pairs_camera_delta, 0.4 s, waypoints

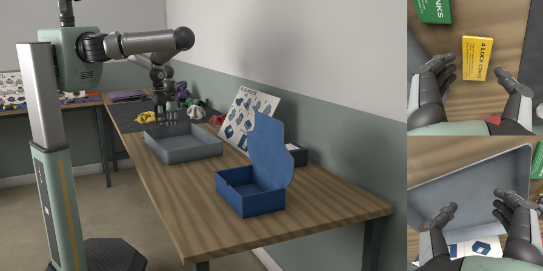R -214 -74 1912, 5 96 28, -15 -27 95, 69, tips 0 -44 145, 23 42 147, 0 43 147, -23 43 147. L -182 -60 2196, 4 96 29, -7 -29 96, 74, tips 0 47 145, 23 -44 147, 0 -44 147, -23 -45 147. Base. Camera 1425, -5 -96 -29

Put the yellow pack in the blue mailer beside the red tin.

R: position x=-32 y=-1 z=+17 rotation rx=+0.5 ry=+2.3 rz=+0.8 grip=-1 thumb thumb_x=+0 thumb_y=+1 thumb_z=+0 index index_x=+0 index_y=-1 index_z=+0 middle middle_x=+0 middle_y=+0 middle_z=+0 ring ring_x=+0 ring_y=+0 ring_z=+0 | L: position x=+1 y=+24 z=+8 rotation rx=+0.1 ry=-0.5 rz=-0.2 grip=-14 thumb thumb_x=+0 thumb_y=-1 thumb_z=+0 index index_x=+0 index_y=+2 index_z=+0 middle middle_x=+0 middle_y=+1 middle_z=+0 ring ring_x=+0 ring_y=+3 ring_z=+0 | base forward=+0 left=+0 turn_left=+0.0
